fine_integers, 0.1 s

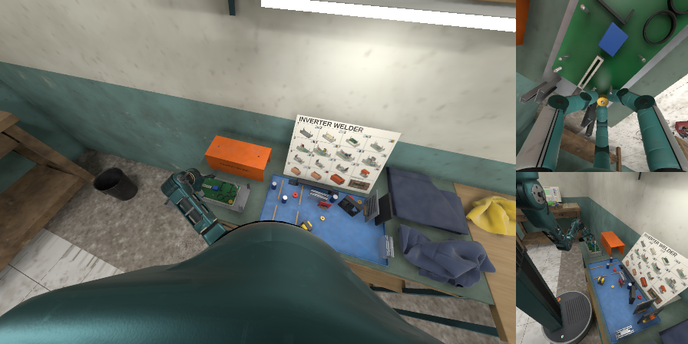R 394 360 40, 8 13 -99, -100 1 -8, 17, tips 0 -16 152, 16 9 152, -15 9 152. Base. Camera 98 13 764, 53 10 -84, 19 -98 0
39359,36025,3991,-21126,21189,580,1749,0,-1601,15166,1551,895,15219,-1490,860,15224,0,0,0

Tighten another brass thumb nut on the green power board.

39356,36034,3982,-21406,20915,609,1515,0,-1577,15209,1349,837,15233,-1320,820,15228,1,0,1
